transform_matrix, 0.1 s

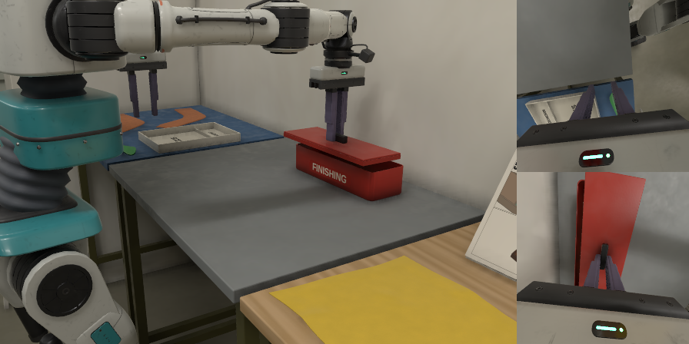R 617 -224 118, -1 1 -100, -99 16 1, 13. L 363 258 142, 0 0 -100, -98 20 0, 40. Base. Camera -275 -1025 408, 60 74 -31, 77 -63 -1
right matrix: -0.164 -0.986 -0.010 0.617 -0.987 0.163 0.008 -0.224 -0.006 0.012 -1.000 0.118; gripper: 0.013
left matrix: -0.203 -0.979 0.001 0.363 -0.979 0.203 0.001 0.258 -0.001 -0.001 -1.000 0.142; gripper: 0.040
base: 0.000 0.000 0.000

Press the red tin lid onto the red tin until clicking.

right matrix: -0.164 -0.986 0.001 0.638 -0.986 0.164 0.002 -0.228 -0.002 -0.001 -1.000 0.113; gripper: 0.000
left matrix: -0.203 -0.979 0.001 0.363 -0.979 0.203 0.000 0.258 -0.001 -0.001 -1.000 0.142
